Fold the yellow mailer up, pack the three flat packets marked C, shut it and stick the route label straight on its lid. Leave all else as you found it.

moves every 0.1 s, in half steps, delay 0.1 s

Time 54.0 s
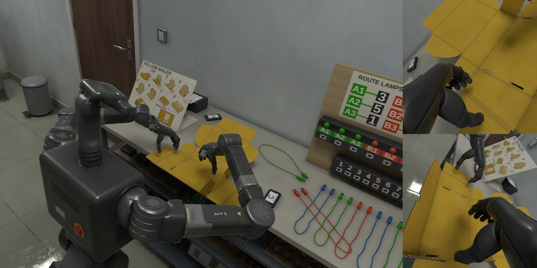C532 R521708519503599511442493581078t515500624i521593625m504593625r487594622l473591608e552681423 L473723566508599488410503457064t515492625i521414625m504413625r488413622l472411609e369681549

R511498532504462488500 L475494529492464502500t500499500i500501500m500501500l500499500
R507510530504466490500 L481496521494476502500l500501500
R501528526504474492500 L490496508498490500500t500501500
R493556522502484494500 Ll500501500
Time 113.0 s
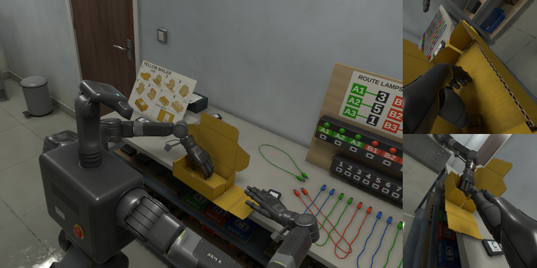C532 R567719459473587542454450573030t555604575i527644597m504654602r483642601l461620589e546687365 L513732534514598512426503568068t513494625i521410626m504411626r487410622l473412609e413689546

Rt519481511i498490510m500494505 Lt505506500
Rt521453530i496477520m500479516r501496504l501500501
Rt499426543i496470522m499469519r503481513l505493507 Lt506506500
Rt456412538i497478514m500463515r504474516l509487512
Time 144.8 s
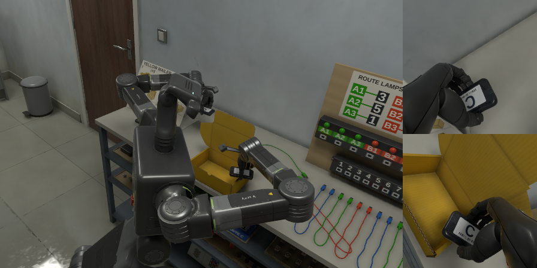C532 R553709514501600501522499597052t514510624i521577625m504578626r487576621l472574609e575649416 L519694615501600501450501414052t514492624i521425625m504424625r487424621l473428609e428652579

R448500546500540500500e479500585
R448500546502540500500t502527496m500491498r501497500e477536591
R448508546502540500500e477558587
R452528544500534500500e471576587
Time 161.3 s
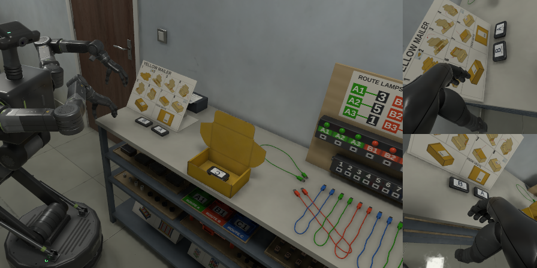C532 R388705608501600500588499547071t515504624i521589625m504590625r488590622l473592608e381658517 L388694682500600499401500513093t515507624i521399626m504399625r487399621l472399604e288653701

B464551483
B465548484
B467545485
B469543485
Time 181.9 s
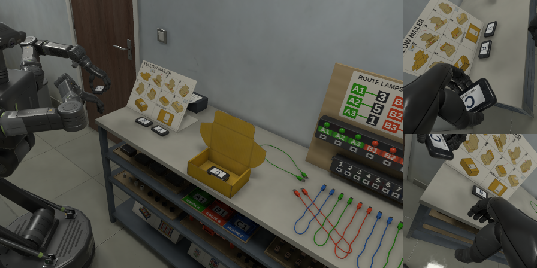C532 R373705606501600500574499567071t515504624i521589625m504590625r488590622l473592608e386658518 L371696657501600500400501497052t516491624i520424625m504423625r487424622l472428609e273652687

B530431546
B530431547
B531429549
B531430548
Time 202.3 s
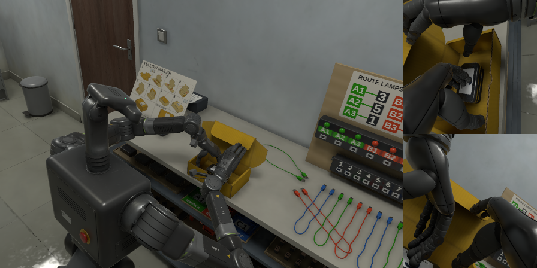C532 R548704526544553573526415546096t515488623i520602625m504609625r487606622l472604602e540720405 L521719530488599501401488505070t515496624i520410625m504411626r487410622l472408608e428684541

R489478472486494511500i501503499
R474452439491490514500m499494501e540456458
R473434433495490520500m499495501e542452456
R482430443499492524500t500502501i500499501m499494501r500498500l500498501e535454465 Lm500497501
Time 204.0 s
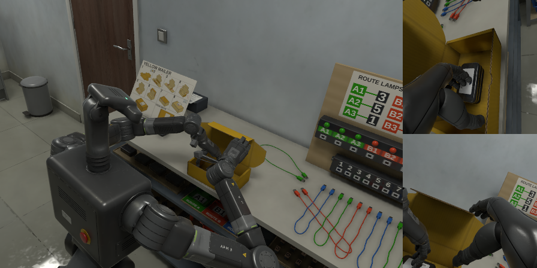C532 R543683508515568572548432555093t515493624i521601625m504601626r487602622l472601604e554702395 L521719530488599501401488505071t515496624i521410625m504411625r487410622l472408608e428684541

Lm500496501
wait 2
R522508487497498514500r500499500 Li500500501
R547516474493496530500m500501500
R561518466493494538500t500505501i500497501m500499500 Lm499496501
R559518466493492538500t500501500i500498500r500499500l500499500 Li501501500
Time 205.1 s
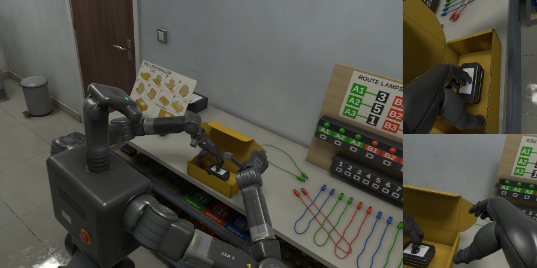C532 R560690498481573565566460564088t515496625i521598626m504600626r488600621l472600604e556689375 L521719530488599501401488505071t515496624i521410626m504410625r487410622l472408608e428684541

R555520478494492540500t500504501i500498501m500499500 Li500501500
R550518490497492538500t500512501i500493501m500496500
R544520506501492536500t500498499i500501500m500499500
R537520521505492538500m500501500
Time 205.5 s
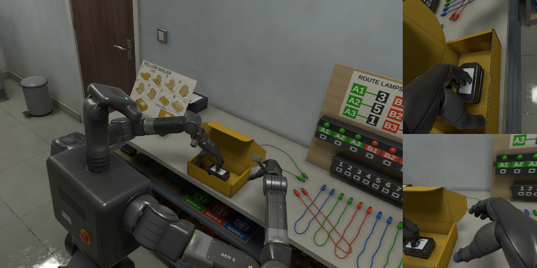C532 R569693494461568562570479568081t515501626i521595626m504598626r488599621l472599605e557687373 L521719530488599501401488505071t515496624i522411626m504410625r487410622l472408608e428684541

R533520533507492538500
R530520543509492536500
R526520555509494532500
R518518565507496526500
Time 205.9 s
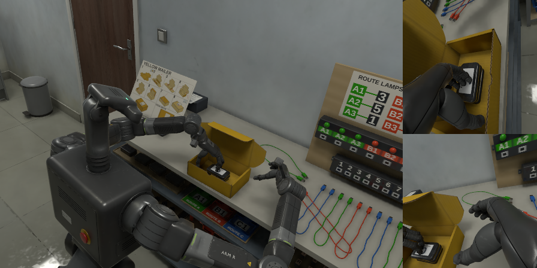C532 R576697499441552562570494571088t515496624i521599626m504599626r488599621l472599605e557693383 L522719530488599501401488505071t515496624i521411626m504410625r487410622l472408608e428684541

R495514570503498516500 Li499500499
R472508565t500502500i500498500m500498500r500498500l500501500
R461502533t500504501i500499500m500499500l500498501
R462498497t501513502i500495501m500497500r500495500l500495502 Li500499500m500497501
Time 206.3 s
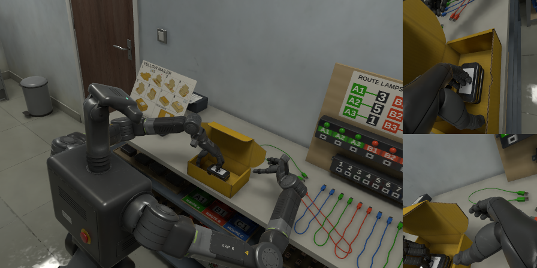C532 R575700514433542562568501573086t515497624i521598626m504598625r488598621l472600605e556698398 L522719530488599501401488505070t515496624i521411625m504410625r487410622l472408608e428684541

R461496471500504498500t500503500i500497500m500496500l500498501
R457496468500506500500t500500499i500500499m500495500r500495500l500497501e502492442
R449498476500510500500t500498499i500504499m501500500
R443498486500514500500t500501500i500499500m501499500 Lm500498502
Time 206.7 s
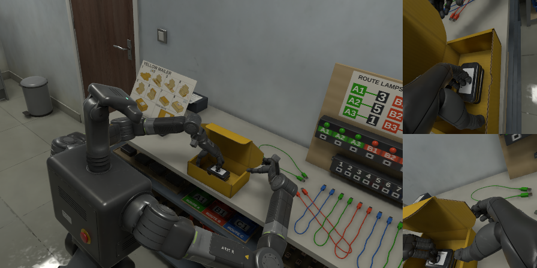C532 R568700509436543564571500571079t515502625i521596625m503596625r488593621l472593608e556697387 L522719530488599501401488505071t515496624i521410625m504410625r487410622l472408608e428684541

R444496500500514500500t500515501i500491502m501494500r500499500
R448496510500514500500t501521500i500486502m500491500
R453498518500512500500t501528498i500482502m500491500
R453498526500514500500t500511499i500490501m500497500
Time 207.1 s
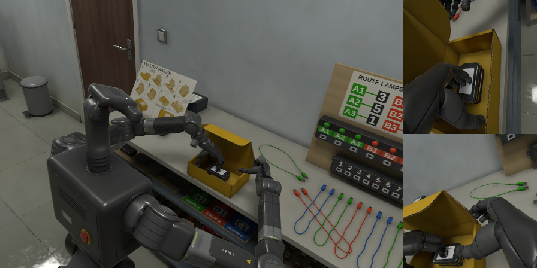C532 R559700509443543570577500563063t516514626i521593626m504592625r488592621l472593608e556695384 L522719530488599501401488505071t515496624i521410625m504410625r487410622l472408608e428684542

R453498536500518500500t500508497i500485498m500489499r500496500l500497501
R454498546500522500500t499485500i501508498m500497500r500497500l500493501
R460498556500526500500i501505498m500495500r500495500l500491501
R468498563500530500500i501501499r500495500
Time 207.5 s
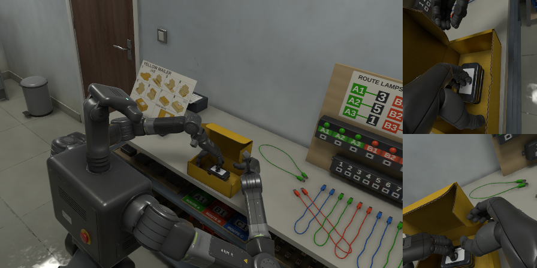C532 R551700515452543576585501553041t516526623i520582626m504582625r488589621l472589609e554702390 L522719530488599501401488505071t515496624i521410625m504410626r487410622l472408608e428684542

R480500563500532500500i500496500r500495500
R490500560500532500500i500494500r500495500
R500498554500528500500t500503500i500499500 Lm500498501
R502498540500522500500t500508500i500497500m500498500
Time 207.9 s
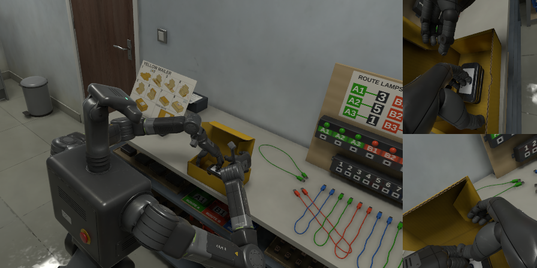C532 R547700529471542586595500532053t515513624i521582625m504581625r488582621l472583609e545714410 L521719530488599501401488505071t515496624i521410625m504410626r487410622l472408608e428684541

R502498492500502500500t500499500m500499500
R500500444500480500500m500501500e529480427
R513500421500468498500m500501500e546458392 Lm500498501
R525500425500464500500i501500500
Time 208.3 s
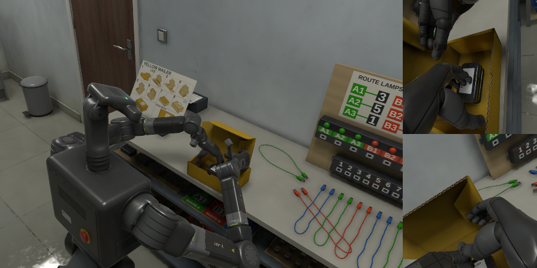C532 R548700525469542585594500535051t515514624i521579625m504580625r488581621l472583609e548711401 L521719530488599501401488506071t515496624i521410625m504410625r487410622l472408608e428684541

R541500432498462500500
R554498440498464500500i500501500
R564496444500468500500
R564496448500472500500e510464456
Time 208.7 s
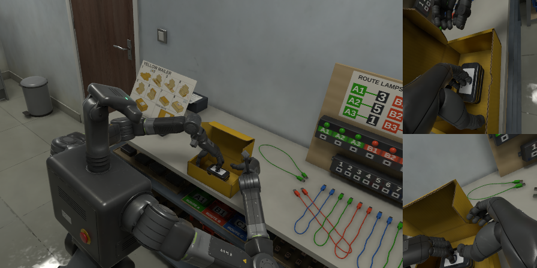C532 R555700512449543574582501557052t515513624i521580625m504581625r488581621l472583609e556696384 L521719530488599501401488505071t515496624i521410625m504410625r487410622l472408608e428684541

R552494458502478500500e497498478
R525496479 Lm499497501
hold
hold
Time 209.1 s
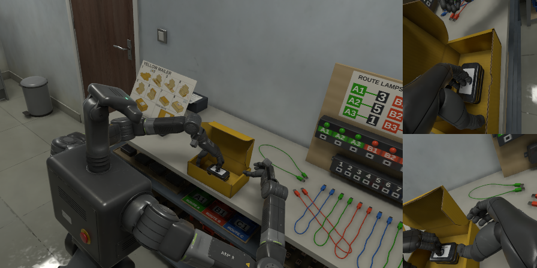C532 R564700504440542568575500566052t515513624i521580625m504581625r488581621l472583609e555696381 L522719530488599501401488505070t515496624i521410625m504411625r487410622l472408608e428684541

hold
hold
R492496494492490490500r500501500 L478476499
R486492491485480479500t500499500i500501500m500501500l500501500 L458442498e477468517
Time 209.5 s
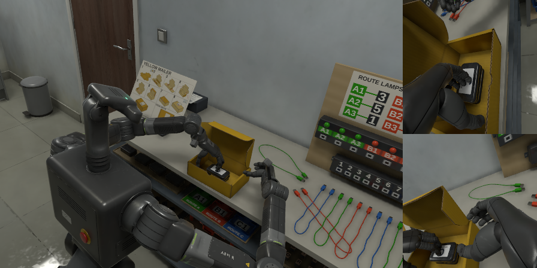C532 R564700504439545566573500568052t515513624i521580625m504581625r488581621l472583609e556695381 L520719530487599501401487505072t515496624i521410625m503408626r487410622l472408608e427683542

R480488489483474475500 L440424496498498500500m501500500e457464524
R478490489481474473500t500499500i500501500m500501500r500501500l500501500 L428432497496494498500t500501500i500499500r500499500l500499500
R478492489481474475500i500501500m500501500l500501500 L434454504492486492500m500501499
R480492491481474475500t500499500i500501500m500501500r500501500l500501500 L449466518488480488500t500502500i500498500m500500499r501498500l500498499
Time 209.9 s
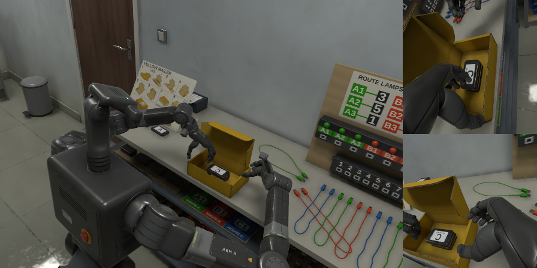C532 R560699501439563547560497580054t515512624i521581625m504582625r488582621l472584609e558691385 L508706529489599498401489501072t515496624i521410625m504408626r487409622l473408608e416678546

R482492491481474475500 L461478527485474485500
R480492493483474473500t500498500i500502500m500501500r500502500l500501500 L467480531483470483500t500502500m500499500r500498500
R478496495485474475500m500501500r500501500 L467484531483470483500t500502500i500498500m500499500r500498500l499497499
R474496497485474475500t500498500i500502500m500502500r500502500l500502500 L467482531483470481500m500499500l499496499
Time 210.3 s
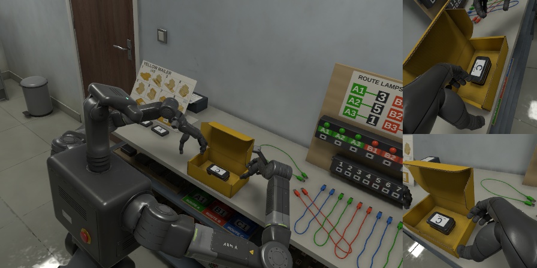C532 R557699499444577530545498589057t515511624i521583625m504582625r488583621l472585609e559688388 L502702534501599488401499485075t515498624i521408625m504408625r488408622l473409608e406680548

R472498501487472474500 L467484531483470481500t500502500m500498500r500498500
R470500507489472472500t500498500i500502500m500502500r500502500 L467484531483470483500i500499500l500497499
R470504511491470474500 L465484531483470483500t500502500i500498500m500498500r500498500
R468504511493470474500t500498500i500502500m500502500r500502500l501500501 L467484529483470481500
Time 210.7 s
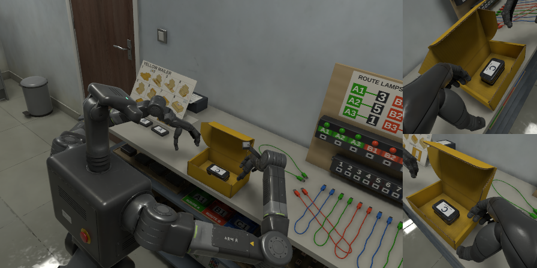C532 R551700500457589511524500597061t515509624i521585625m504585625r488585621l472587609e560685397 L496698541520595477408509461080t515501624i521406625m504406625r488405622l473405607e390683547

R468504511493470474500 L467484529483472481500t500502500i500498500m500498500r500498500l500498499
R466504511493470474500t501498500i500502500m500502500r500502500l500501500 L467484529483472481500
R468504513493470474500l500502499 L467484529483470481500t501502500i500498500m500498500r500498500l500498499
R468504511493470474500t500498500i500502500m500502500r500502500l500503499 L469486529483470483500m500498500e446496488
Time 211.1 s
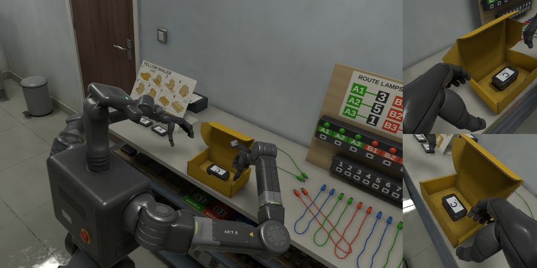C532 R546702502472596499503502600065t515507624i521587625m504587625r488587621l473587610e560683405 L490695547538588472420516441084t515503624i521404625m504404625r488403622l473403606e378685545

R466504511493470474500 L469484529483470483500t500502500i500498500m500498500r500498500l500498499
R466506511493470474500t500498500i500502500m500502500r500502500l499504499 L471486525483472483500m500498500
R468506511493470474500i500501500 L481490515490482488500
R470508513493472476500t500498500i500501500l500502499
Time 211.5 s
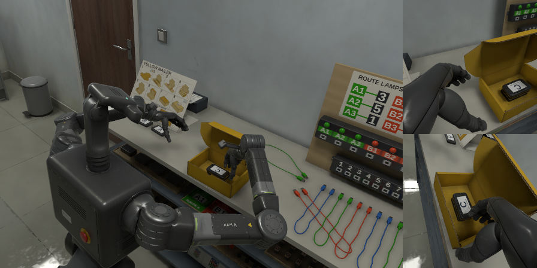C532 R540703504492599490483509598069t515505624i521589625m504589625r488590621l472591609e559680413 L485692553553580472435517426088t515505624i521402625m504402625r488401622l473401605e369684542

R475520527495478480500m500501500
R482534545497484486500e486498549
R488548558498492492500 L500498498
R494558562
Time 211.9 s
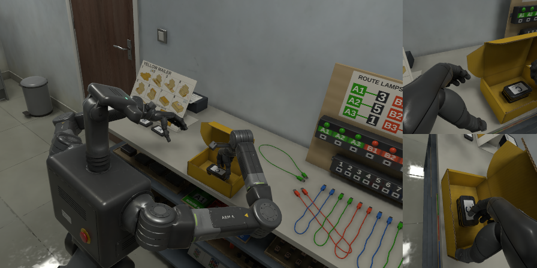C532 R537710512504599486472514595070t515504624i521589625m504590625r488590621l473588609e556680423 L485693553553580472435517426088t515505624i521402625m504401625r488401622l473401605e369684542

R498564544
R499558520502500500500
R500534502
hold
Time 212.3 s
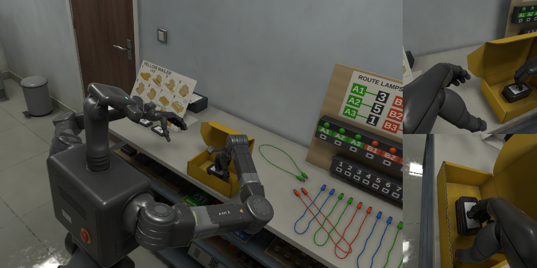C532 R536720519504599487472514595069t515504624i521588625m504589625r488590621l473588609e553684428 L485692553553580472435517426088t515505624i521402625m504401625r488401622l473401605e368684542

hold
Rm500501501
R502510496i500502501
hold
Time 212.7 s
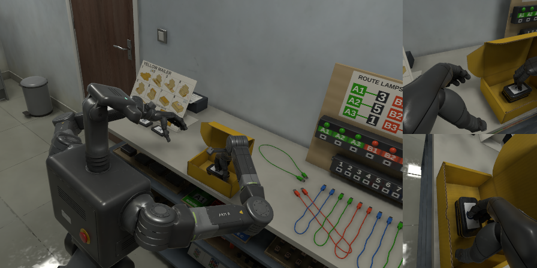C532 R536720519504599488472512595069t515504624i521588625m504589625r488590621l473588609e553685427 L485692553553580472435517426088t515505624i521402625m504401625r488401622l473401605e369684542

Ri500503500
L504498496
Ri500503500
Ri500503500m500501501 L504498498
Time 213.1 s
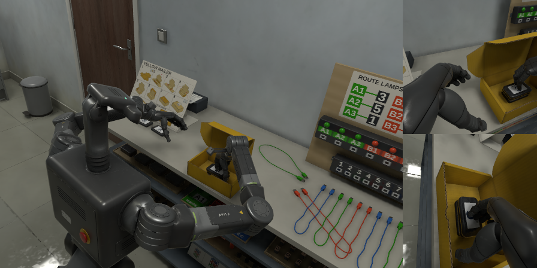C532 R536720519504599489472512595070t515504624i521589626m504590625r488590621l473588609e553685427 L485693552553580472435517426088t515505624i521402625m504401625r488401622l473401605e369684543

hold
hold
hold
L500502508494490490500
L503506520487480480500
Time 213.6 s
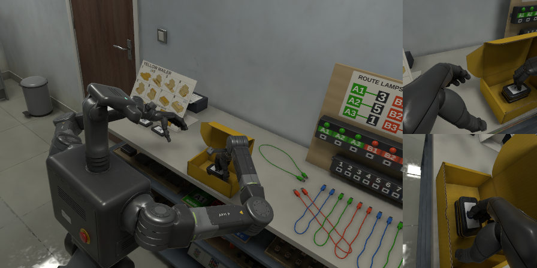C532 R536720519504599489472512595071t515504624i521589626m504590625r488590621l473588609e553685427 L485693553555579472437517424088t515505624i521402625m504401625r488401622l473401605e369685542

Ri500503499 L507512528483478477500
L513512532479484477500
L521516535473492479500
L529518537469500479500
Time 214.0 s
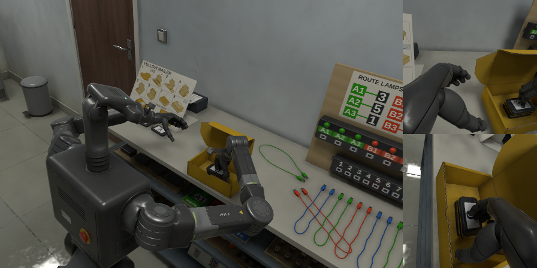C532 R536720519504599489472512595072t515504624i521592625m504589625r488590621l473588609e553685427 L488695560570564468448514415088t515505624i521402625m504401625r488401622l473401605e367689540

Ri500499500 L535520537469504481500
Ri500498501 L539520539469506483500
L551518536473506485500
Ri500498501m500502501 L563514530482504489500
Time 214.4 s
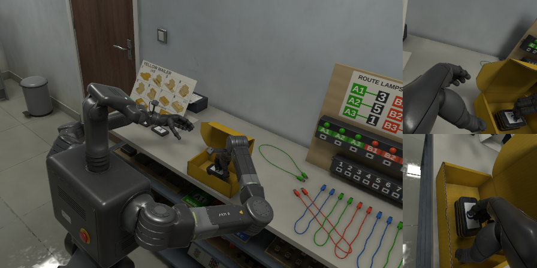C532 R536720519504599489472512595071t515504624i521591625m504589625r488590621l473588609e553685427 L497699567575547453446502416088t515505624i521402625m504401625r488401622l473401605e376695541

Ri500497500 L570510507490502494500e566516507
L561504482t500498500i500502500m500503500r500502500l500499500
L529498465t500494501i500504501m500502500l500502501
Ri500497500m500503500 L494496456502498500500t500497500m500502500l499500500
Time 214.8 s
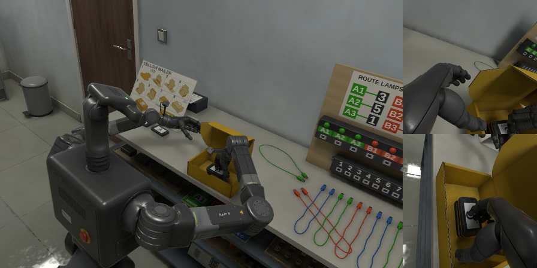C532 R536720520504599489472512595071t515504624i521590625m504589625r488590621l473588609e553685427 L508700565575542450445499417084t515503624i521404625m504403625r488403622l473401605e386697542

L476498453502496500500t500496500i500503500m500501500r500503500l500503502
L478498449500494500500t500491501i500506500m500503500r500507500l500505502
Rm500503501 L492498442500490500500t501483501i500510501m500505500r500506500
Ri500498501 L504496442500486500500t501484500m500505500
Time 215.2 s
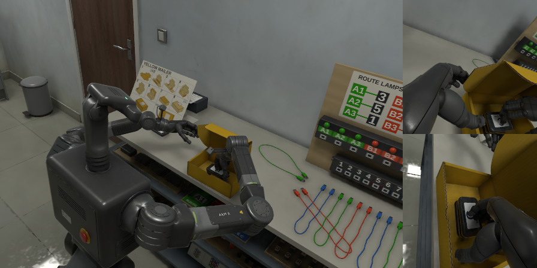C532 R536720519504599489472512595070t515504624i521589625m504589625r488590621l473588609e553685427 L504700558577543453448500415074t515495625i521407625m504405625r488408622l473406607e380698541

L514496447500484500500t501486499i500510501m500504500
Rm500504501 L522496455500486500500t500494500i500507500
L528496459500486500500t500497499i501512499m500509500r500502500l500502501
L535496461500486500500t499509499i501495499m500503500r500503500l500507501
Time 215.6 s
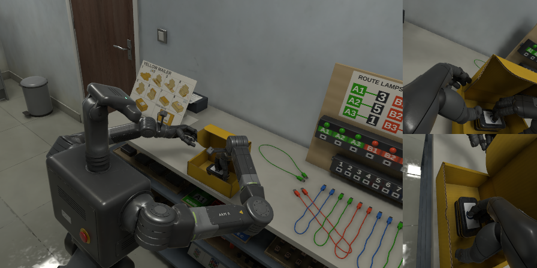C532 R536720519504599489472512595071t515504624i521589626m504590625r488590621l473589609e553685427 L508700548583543463459500409051t516480625i520414626m504412625r488410622l473408608e384705538

L545498462500482500500m500505500r500505500l500507501
Rm499503501 L555498466500478500500t499502500i501501500m500499500r500507500l500506500
L565500474500474500500t500490499i500510500m500501500r500506500e591540473
L567500483500472500500t501481498i500516500m500503500
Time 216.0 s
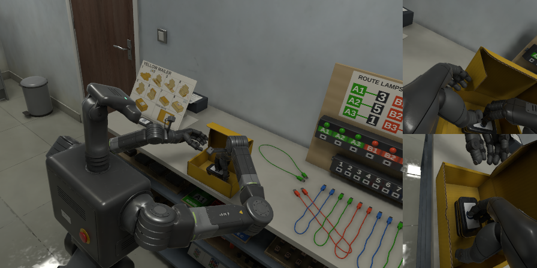C532 R536720519504599489472512595071t515504624i521589626m504590625r488590621l473589609e553685427 L517700543588542476474500403054t515483624i521413625m504415625r488417622l473416609e398714533

L566500494500470500500t502478495i500514499m500505499
Ri500499499 L560500502500470500500t500510501i501501500m500504500
L552500508500472502500
Rm500502500 L534500511500480502500i501493501
